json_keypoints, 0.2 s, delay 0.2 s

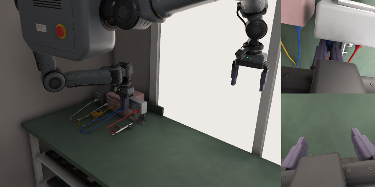R 358 -536 365, 0 0 -100, 0 -100 0, 94. L 410 81 81, -1 0 -100, -18 -98 0, 12. Base. Camera -787 -846 784, 76 53 -38, 57 -82 1
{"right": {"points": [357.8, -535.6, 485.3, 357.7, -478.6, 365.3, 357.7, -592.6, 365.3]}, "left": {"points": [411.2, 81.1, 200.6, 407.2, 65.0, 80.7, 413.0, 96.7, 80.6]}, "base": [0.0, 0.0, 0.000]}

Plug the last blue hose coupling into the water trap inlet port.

{"right": {"points": [358.7, -535.7, 485.6, 358.7, -478.7, 365.6, 358.7, -592.7, 365.6]}, "left": {"points": [429.2, 78.6, 205.2, 430.4, 68.0, 85.2, 434.0, 88.1, 85.2]}, "base": [-0.1, 0.0, 0.000]}
